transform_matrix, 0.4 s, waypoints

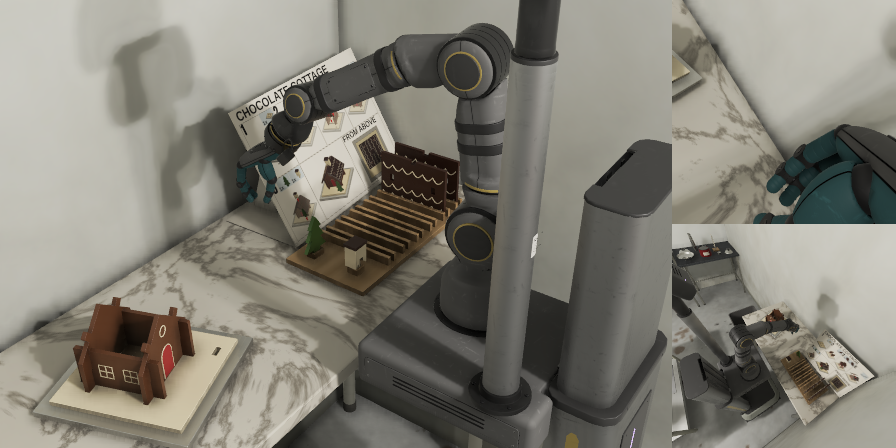R 474 67 200, -3 -1 -100, 97 25 -3, 17, tips 13 24 104, 18 54 105, 3 54 105. Base. Camera -429 988 946, 53 -66 -53, -79 -61 -3
matrix: -0.251 0.968 -0.029 0.474 0.968 0.251 -0.014 0.067 -0.006 -0.032 -0.999 0.200; gripper: 0.017; thumb: 0.013 0.024 0.104; index: 0.018 0.054 0.105; middle: 0.003 0.054 0.105
base: 0.000 0.000 0.000

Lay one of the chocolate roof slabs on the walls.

matrix: 0.337 0.941 -0.029 0.449 0.942 -0.336 0.007 -0.066 -0.003 -0.029 -1.000 0.190; index: 0.018 0.054 0.104
